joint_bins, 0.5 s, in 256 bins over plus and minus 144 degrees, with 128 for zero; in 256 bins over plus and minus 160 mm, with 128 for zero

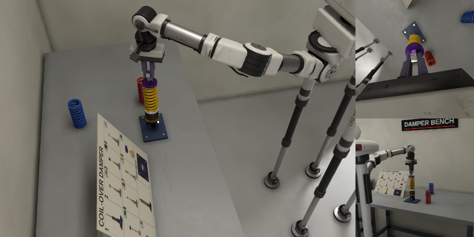R joints -18 115 94 59 67 99 -104, 848 -144 1077, 0 0 -100, 89 -46 0, 14. Torso joints 601. Base. Camera 1057 861 1937, -20 -65 -73, -95 30 0

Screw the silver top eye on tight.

128 126 124 128 132 130 182 1 128 128 128 128
